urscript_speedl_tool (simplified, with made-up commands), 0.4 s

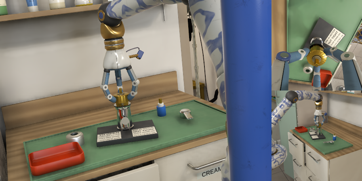R -77 265 980, 0 100 0, 10 0 -100, 41, tips 0 -29 145, 24 14 145, -25 15 145. Base. Camera 1278, -3 25 97, 99 12 0

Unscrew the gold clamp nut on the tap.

speedl(in_tool([0.002, 0.001, -0.010, 0.00, 0.00, -0.98]), a=5)
rq_move(208)
set_thumb([0.000, 0.011, -0.007])
set_index([-0.006, -0.005, -0.010])
set_middle([0.009, -0.006, -0.013])
set_base([0.000, 0.000, 0.000])
